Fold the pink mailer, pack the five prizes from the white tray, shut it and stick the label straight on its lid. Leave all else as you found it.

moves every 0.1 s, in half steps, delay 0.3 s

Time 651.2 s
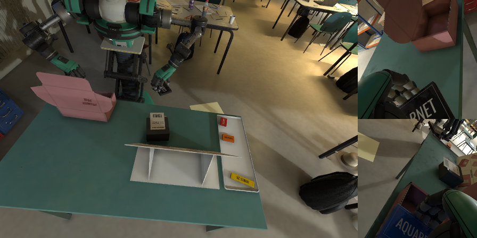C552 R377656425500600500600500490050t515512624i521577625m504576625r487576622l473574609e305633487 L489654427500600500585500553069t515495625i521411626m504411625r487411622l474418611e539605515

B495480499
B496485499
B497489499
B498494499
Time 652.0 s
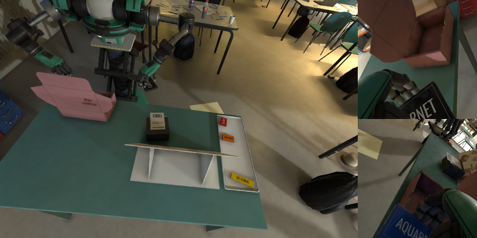C552 R359656431500600500599500490050t515512624i521577625m504576625r487576622l473574609e287633493 L471654431500600500585500552069t515495625i521411626m504411625r487411622l474418611e522605520

hold
R530516470500498500500
R560532438500496500500t501522497i499491499
R575542424500496500500
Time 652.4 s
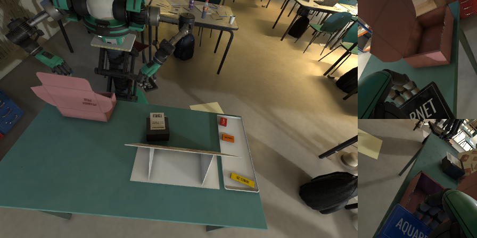C552 R359656431500600500599500490050t515512624i521577625m504576625r487576622l473574609e287633493 L471654431500600500585500552069t515495625i521411626m504411625r487411622l474417611e522605519

R569544429498496499500
R549554447
R529566467497498500500
R512578484
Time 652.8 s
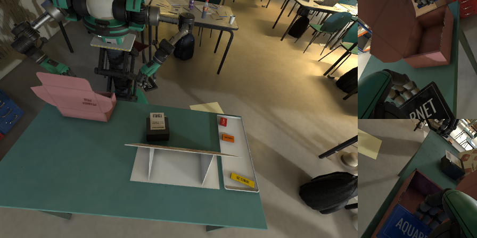C552 R369662421500600501600500492050t515512624i521577625m504576625r487576622l473574609e298635484 L471654431500600500585500552069t515495625i521411626m504411625r487411622l474417611e522605519

R504582491
R499580494
R501574496t499522497r501496500
R500560500
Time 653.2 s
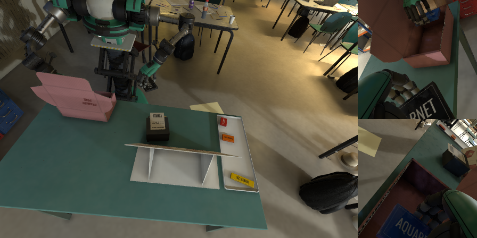C552 R376675412500600500600500494050t516512624i521577625m504576625r487576622l473574609e308638480 L471654431500600500585500552069t515495625i521411626m504411625r487411622l474417611e522605519

R500542500 Lm500506499r501503500l499497498
R500520500
R500506500t499517498i500493499m501493498
Rt500506500i500498500m500498500r500499500
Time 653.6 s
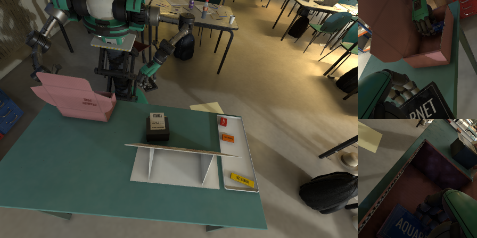C552 R376691411500600500600500493050t516512624i521577625m504576625r488576622l473574609e310643482 L471654431500600500585500552069t515495625i521411626m504411625r487411622l474417611e522605519

Rt500499500i500501500m500501500r500501500l500501500
Rt500499500i500502500r500502500l500502500
Rt500499500i500502500m500502500r500502500l500503500
Rt500498500i500502500m500502500r500503500l500503500
Rt500495500i500506500m500507500r500507500l500507500
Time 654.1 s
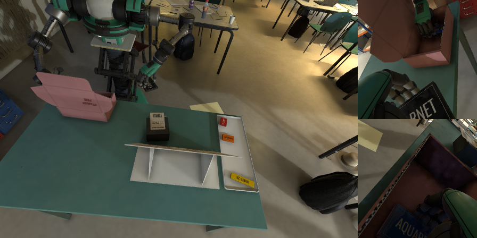C552 R376693411500600500600500493053t516510625i521578625m504577625r488577622l473574609e311644482 L471654431500600500585500552069t515495625i521411626m504411625r487411622l474417611e522605519

Rt500494500i500509500m500510500r500511499l500514500
Rt499497500
Rl500506499
hold
Rt500501500
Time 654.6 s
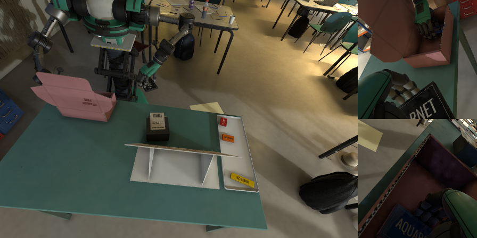C552 R376693411500600500600500493067t516504625i521586626m504586625r488586622l473588609e311644482 L471654431500600500585500552069t515495625i521411626m504411625r487411622l474417611e522605519

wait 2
R499468502e489484495
R500436503
R498410506
R495406514501502498500r500499500 L493500500500502500500
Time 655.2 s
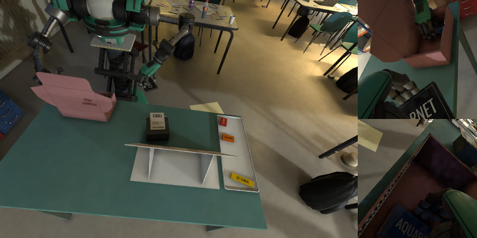C552 R376693412500600500600500493068t515505625i521588625m504588625r488589622l473589609e311644482 L471654431500600500585500552069t515495625i521411626m504411625r487411622l474417611e522605519

R483416520500510500500t500504500i500498500m500499500 L457506488500512500500
R466438527502520501500t500501500i500499500r500498500l499501500 L416512473500522500500
R448458534502530501500t500503500i500498500 L392516466500526500500
R439472537501534498500t500507500i500496500m500497500r500498500l499500500 L388516468500526500500
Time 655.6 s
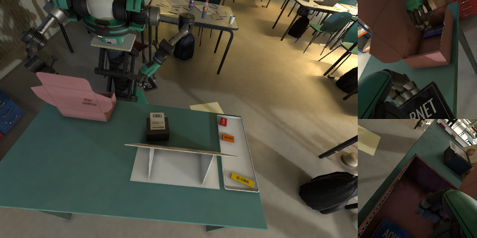C552 R375675413501600499600499492068t515505625i521588625m504588625r488589622l473589609e307639481 L470654431500600500586500551069t515495625i521411626m504411625r487411622l474417611e522605519

R435478542501536498500t500501500i500499500m500499500 L389514469498526499500
R435478542501538498500t500505500i500497500m500497500l500499500 L392514468498528499500e453510409
R435478542500538500500t500498500i500501500m500499500r500499500e435474566 L394516469499528502500e444508410
R436478540502538501500t500499500i500500499r500498500l500498500e438466568 L392516468499528502500
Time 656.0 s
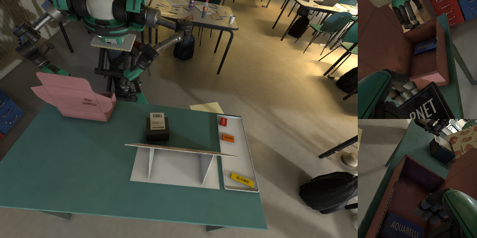C552 R365667420500600499596500471060t515511625i521585625m504586625r488587622l472589609e295637489 L448657424500600501594500534069t515495625i521411626m504411625r487411622l474417611e518608502

R436478540502538501500i500500499m500499500l500499500 L392516468499526502500
R435478542501538498500i500499500m501500500r500498500l500498500 L392516468498526499500
R435478542501536498500t500504500i500497501m500498500l500499500 L396518469498526499500
R437480538502534501500t500501500i500499501m500499500 L404522472499524502500
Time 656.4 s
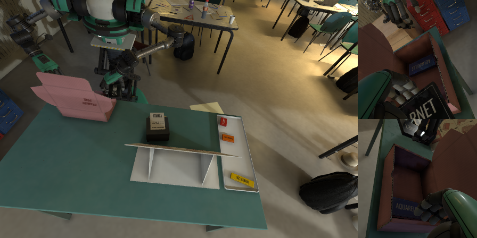C552 R351662429500600499584500445060t515510625i521585625m504585625r488585622l472587609e281632503 L426661418500600501599500514069t515495625i521411626m504411625r487411622l474417611e506610483

R462488525502522501500 L429538478499518502500
R486494509 L459556485497512500500e455522477
R500498500t500499500 L484572488e474524491
L498580493e484530498
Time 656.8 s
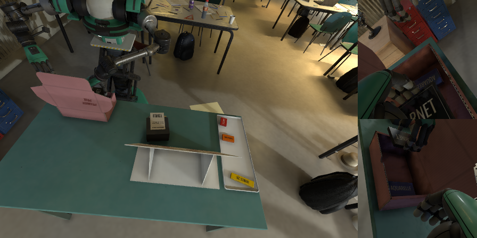C552 R338658437500600499567500426057t515512625i521583626m504584625r488584622l473586609e271623519 L405665411500600501600500496069t514495625i521411626m504411625r487411622l474416611e488614468

L501578496e487534501
L501572498e487534501
L501558498e489526502
L501540498
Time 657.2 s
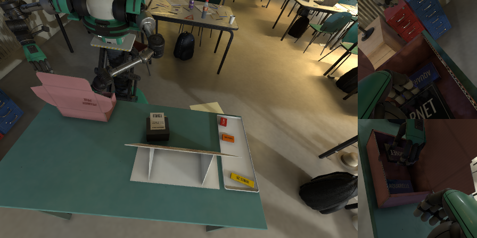C552 R338657437500600500566500425058t515511625i521583626m504584625r488584622l473586609e270621521 L401681409500600500600500493069t514495625i521411626m504411625r487411622l474416611e481619465

L500522500
Lt501485500i500509500m500505500r500502500l500501500
Lt500495500i500503500m500502500r500501500l500499500
Lt500501500i500499500m500499500r500499500
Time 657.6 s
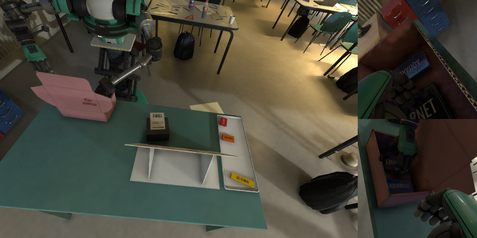C552 R337657437500600500566500425058t515511625i521583626m504584625r488584622l473586609e270621520 L401691409500600500600500493069t514495625i521411626m504411625r487411622l473416611e478625466

Li500498500m500498500r500498500
Lt500501500i500498500m500498500r500498500l500497499
Lt500502500i500498500m500497500r500497500l500497499
Lt500506500i500495500m500494500r500494500l499492498
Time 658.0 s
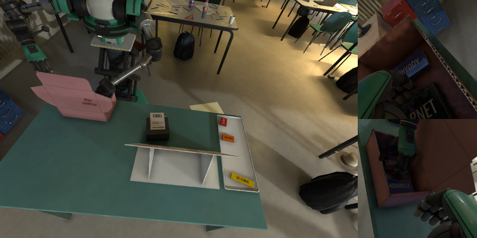C552 R337657437500600500566500425058t515511625i521583626m504584625r488584622l473586609e270621520 L401692409500600500600500493072t515497625i521410626m504410625r487410622l474416611e478626466

Lt500506500i500494500m500494500r500494500l499490497
Ll499490497
Lr500498500l499493497
Ll499495498
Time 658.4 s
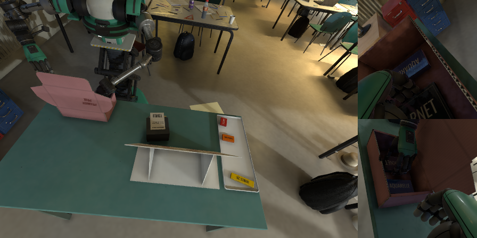C552 R338657437500600500566500425058t515511625i521583626m504584625r488584622l473586609e270621520 L401692409500600500600500493081t515501625i521406626m504405625r487405622l474412609e478625466

hold
hold
R503500530500490500500 L500466503l500498499
R504500555500482500500 L500432503
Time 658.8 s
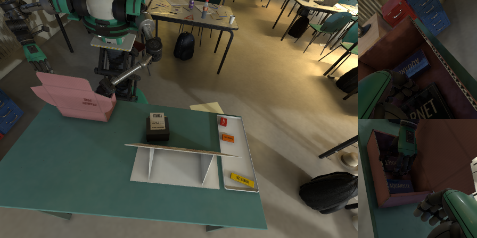C552 R338657437500600500566500425058t515511625i521583626m504584625r488584622l473586609e270621520 L401692409500600500600500493086t515504625i521402626m504402625r487402622l473404607e478625466

R501498546 L501406506
R501498518 L502404511500496500500t500499500i500501500m500502500r500501499l500501500e524456500
L507420510502486501500t501496501m500501500e529458504
L512446507503478500500t500499500m500502500r500501500l499501501
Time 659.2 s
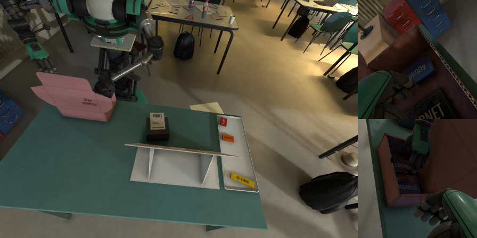C552 R338658444500600500572500430058t515511625i521583626m504584625r488584622l473586609e268617525 L401683409500600499600500493086t515504625i521402626m504402625r487402622l473402606e480623466

R500500500500498500500 L518468506503470500500t500499500m500501500r500503500l499499500
L520478507500464500500t500494501i500503501m500502500r500505500l499501500
L521484505500460500500t500498500i500504500m500504500r500504500
L521486505500460500500t500498499m500505500r500504500l500503501
